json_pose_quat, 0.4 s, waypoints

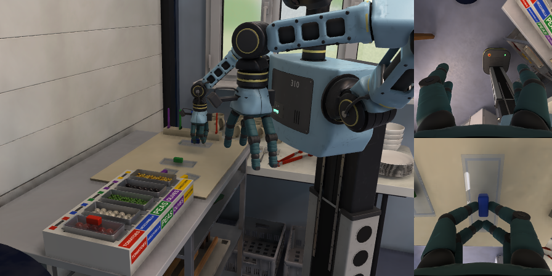R 143 -625 69, 0 0 -100, -62 -79 0, 11, tips 18 -13 131, 19 15 131, -19 5 128, -19 -7 128. L 346 219 339, 0 0 -100, 0 -100 0, 112, tips 19 66 131, 19 -66 131, -19 -66 131, -19 66 131. Base. Camera 703 899 619, -34 -88 -32, -93 36 1
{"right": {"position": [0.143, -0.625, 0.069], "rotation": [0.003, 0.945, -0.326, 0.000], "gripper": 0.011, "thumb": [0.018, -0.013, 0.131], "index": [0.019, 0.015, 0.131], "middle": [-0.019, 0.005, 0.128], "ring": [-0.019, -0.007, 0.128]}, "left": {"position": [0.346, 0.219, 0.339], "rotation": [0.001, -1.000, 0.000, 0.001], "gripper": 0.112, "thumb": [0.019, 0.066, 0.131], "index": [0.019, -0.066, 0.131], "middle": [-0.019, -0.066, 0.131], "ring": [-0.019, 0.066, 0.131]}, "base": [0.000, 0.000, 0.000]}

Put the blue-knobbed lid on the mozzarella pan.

{"right": {"position": [0.217, -0.532, 0.094], "rotation": [0.000, 0.945, -0.328, -0.001], "gripper": 0.000, "thumb": [0.018, -0.005, 0.128], "index": [0.019, 0.002, 0.126], "middle": [-0.019, 0.002, 0.126], "ring": [-0.019, -0.003, 0.126]}, "left": {"position": [0.347, 0.220, 0.338], "rotation": [0.000, -1.000, 0.000, 0.001]}}
